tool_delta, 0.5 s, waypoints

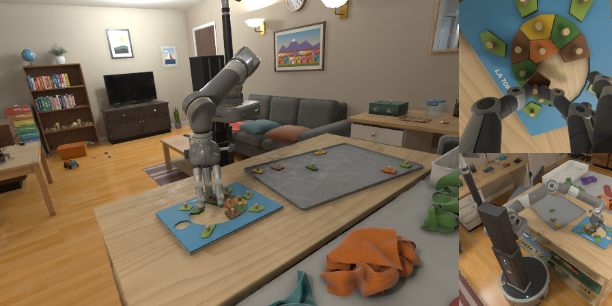R -101 400 809, 0 100 1, 14 1 -99, 7, tips 0 -17 175, 30 95 176, 0 13 178, -30 95 176. Base. Camera 476, -2 32 95, 100 8 0

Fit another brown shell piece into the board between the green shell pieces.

R493501507499499498493t500509496i500500500m500485494r500500500 B500500500
